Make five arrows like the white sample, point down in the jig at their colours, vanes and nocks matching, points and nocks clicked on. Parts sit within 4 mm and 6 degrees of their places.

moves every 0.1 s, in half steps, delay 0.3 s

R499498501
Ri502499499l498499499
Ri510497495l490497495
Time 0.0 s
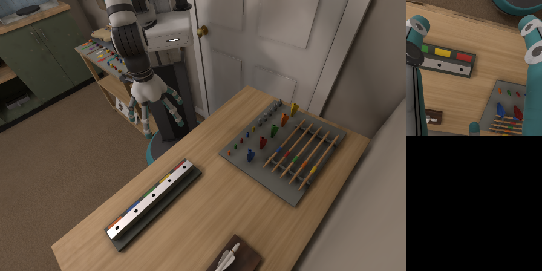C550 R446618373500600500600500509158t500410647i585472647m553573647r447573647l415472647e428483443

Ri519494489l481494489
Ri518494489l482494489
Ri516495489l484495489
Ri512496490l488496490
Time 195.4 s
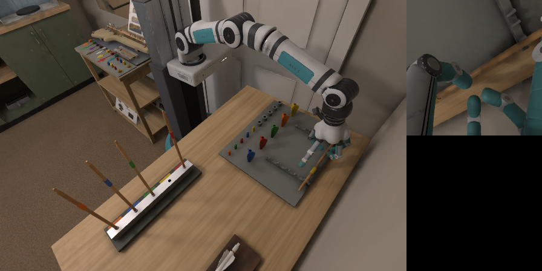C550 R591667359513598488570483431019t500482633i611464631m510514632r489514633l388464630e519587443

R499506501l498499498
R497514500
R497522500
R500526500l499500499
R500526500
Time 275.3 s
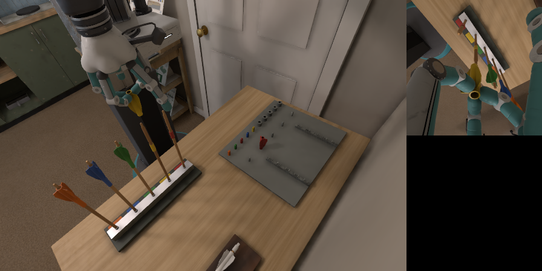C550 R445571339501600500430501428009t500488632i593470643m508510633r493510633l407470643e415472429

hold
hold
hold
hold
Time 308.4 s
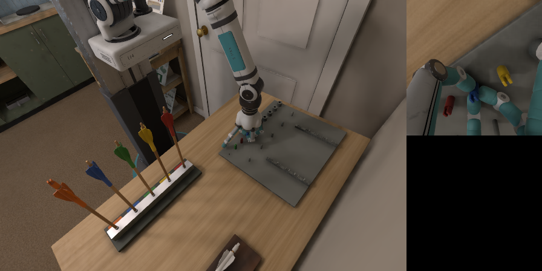C550 R525677391500600499572500430009t500488633i613463629m507510633r492510633l388464629e480525416

R478444467502500504500t500505497i494502505l506502505
R464432447505500507500i494502505l506502505
R453426429505498507500i494502504r503496497l506502504
R443424420505498507500i494502504m496496497l506502504
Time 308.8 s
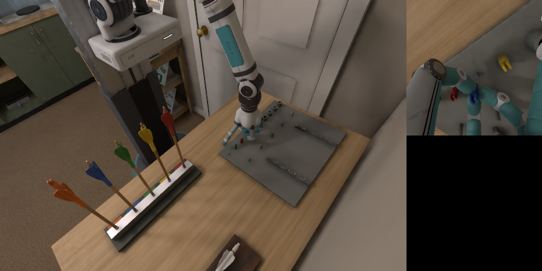C550 R523669388499600500572501430008t500489632i606466635m507510632r492510632l395466635e477519415

R437422417505498507500i494502504l506502504
R437420417505500507500i493502504l507502504
R437420417503500505500l507502504
R436420419502500504500l506502503
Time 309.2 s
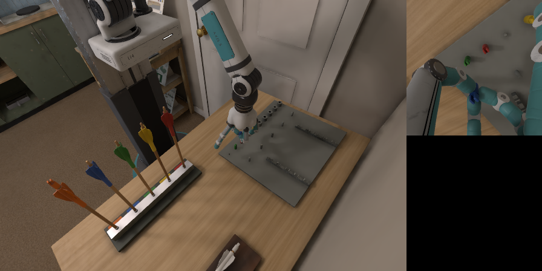C550 R511653371494600503572506431008t500489632i599468640m507509632r492510632l402468640e466509408

R433420422i496501502l505502503
R433418422501498501500
R432418423500498500500
R430418425499500499500
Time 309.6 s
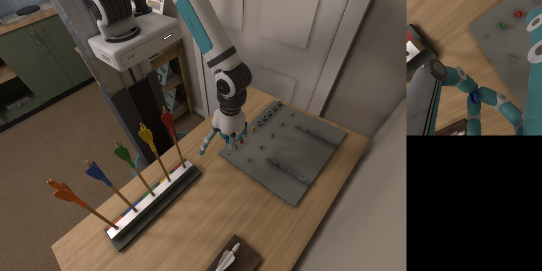C550 R498635354492600505572509431008t500489632i593470643m507509632r492510632l409470644e454501404

R426418429i498501501
R422418434499500499500
R420418440496502499500
R416420444496502499500
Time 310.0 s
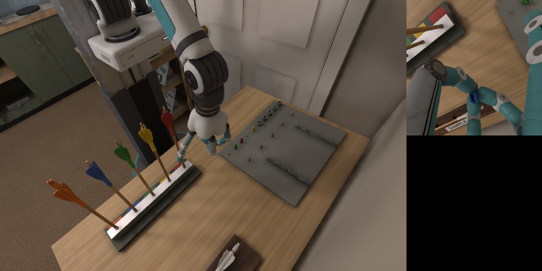C550 R483618338493600505573509432008t500489632i591470645m507509632r492510632l411471645e442494402

R409422449497502497500
R405424453497502497500
R400428459496502499500
R396432464496502499500
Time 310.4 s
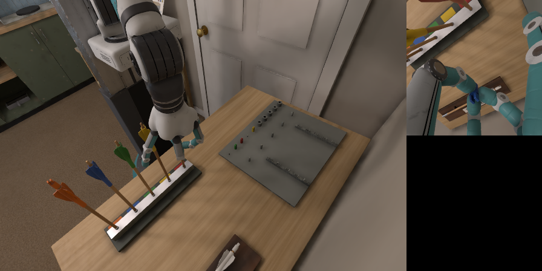C550 R465601325495600503572505431008t500489632i589471645m507509632r492510632l411471645e431488404

R392440465497502497500
R388454470497502497500
R390472477497502497500
R403494486500500497500
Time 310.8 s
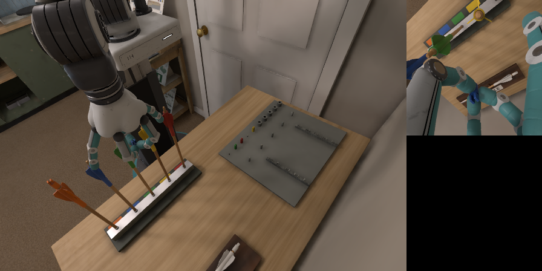C550 R443586316498600500571502430008t500489632i589471645m507509632r492510632l411471645e420484406

R427508492
R456514496500498500500
R479510500
R493504502
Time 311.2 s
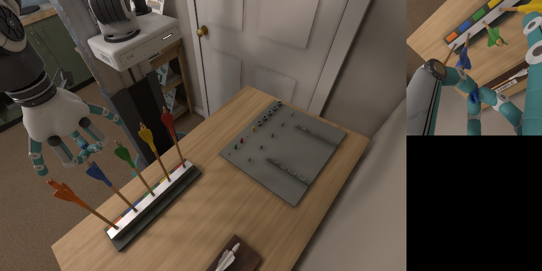C550 R422584312500600500571500430008t500489632i589471645m507509632r492510632l411471645e412483406

hold
hold
hold
hold
R500498506
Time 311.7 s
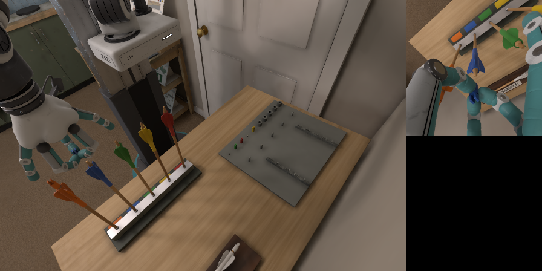C550 R420586311500600500572500430008t500489632i589471645m507509632r492510632l411471645e412483405

hold
hold
hold
R499504504500504497500
R499510507501508496500
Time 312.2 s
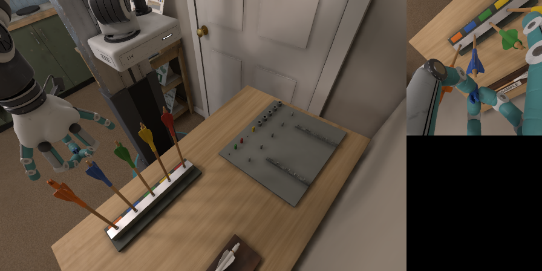C550 R420586312500600499572500430008t500489632i589471645m507509632r492510632l411471645e412483406

R499514510501510496500
R499514507503510497500
R499512504
R499508499
R500506497499500499500
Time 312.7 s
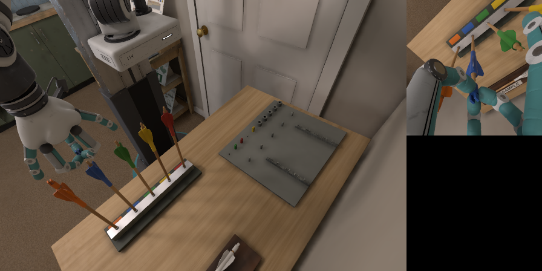C550 R420588313502600500567499426008t500489632i589471645m507509632r492510632l411471645e411484405

R500506497
R500508500
R499508501
R499508504
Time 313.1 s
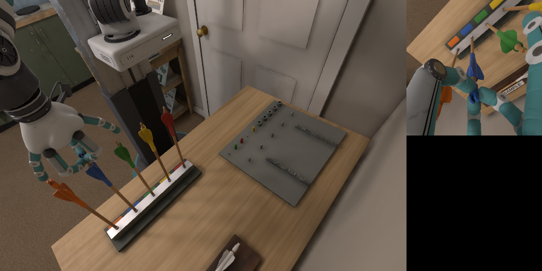C550 R420591312503600501566498425008t500489632i589471645m507509632r492510632l411471645e411485403

R499508504
R499508504
R500506503
R499504501
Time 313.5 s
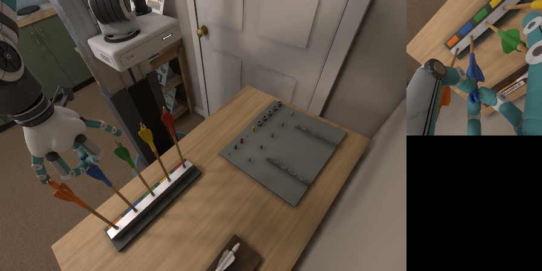C550 R420593312503600501566498425008t500489632i589471645m507509632r492510632l411471645e411485403

hold
hold
hold
R499498504
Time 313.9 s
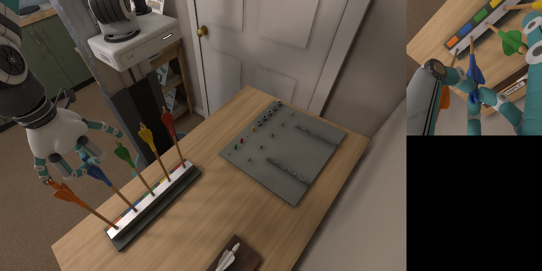C550 R420594312503600501566498425007t500489632i589471645m507509632r492510632l411471645e411485402

R499494504
R500490503t500506496m497497498r503495496
R499490501
R499492501
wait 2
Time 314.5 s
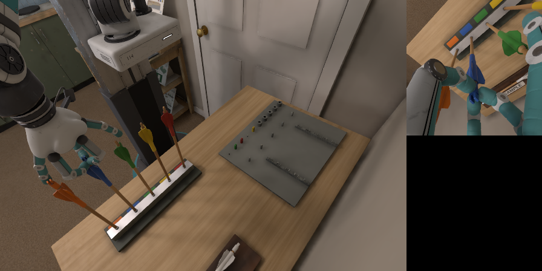C550 R420593312503600501566498425008t500489632i589471645m507510632r492510632l411471645e411485403

hold
R500500503501500501500
R499504504
R500506503
R499504501t500504497m497497498r503496497
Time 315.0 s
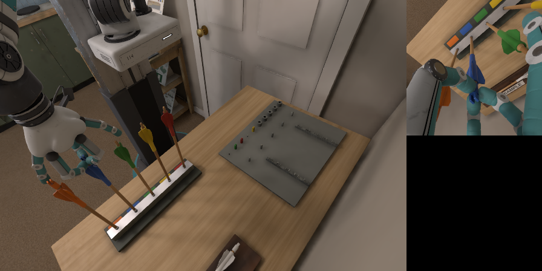C550 R420592312503600501566498425008t500489632i589471645m507510633r492510632l411471645e411485403

Rt500501499m499499499r501499499
Rt500499500m500501500r500501500
hold
Rt500499500m501501500r499501500
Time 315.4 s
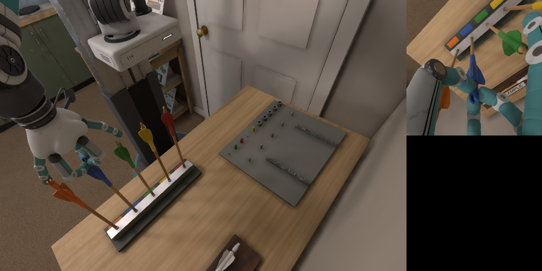C550 R420594312503600501566499425008t500489632i589471645m507510633r492510632l411471645e411486402

Rt500499500m501501500
R499500504t500497500m502503500r498503500
Rt500494500i508497496m503504500r497504500l492497496
Rt500495500i513496492l487496492
Rt500497500i517494489r499502500l487496492
R499496501i515495489l488496492
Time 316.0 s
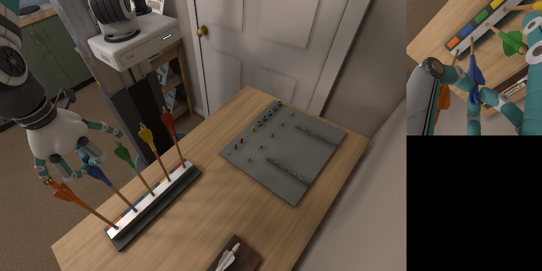C550 R420594312503600501566499425016t500485633i590471645m509513633r490513632l409471645e411486402

R499490501i511496491r501500500l488496491
R500482503i507498494l491497492
R500468503l494498495
R506456502l497499497
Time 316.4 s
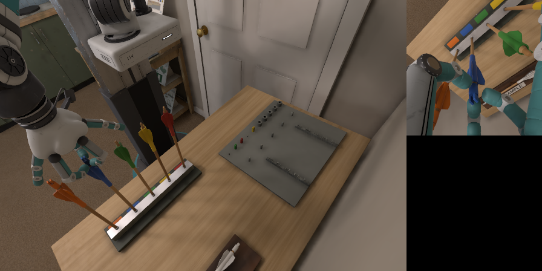C550 R420593312503600501566499425021t500482632i608465633m510515633r489515632l393465635e411485402

R526456504499498501500l497499497
R549466508499496504500t500499500i501500499l496499496
R577488512499494507500
R597512517499492507500r499500500
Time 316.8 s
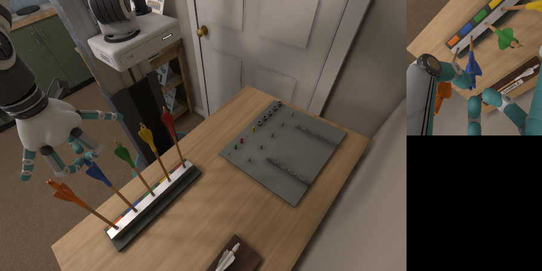C550 R423585312502600501567499425021t500482632i612464630m510515633r489515632l390464632e412483405

R610534520499490504500
R609546525499490504500
R607556531497492503500
R603562535499494501500
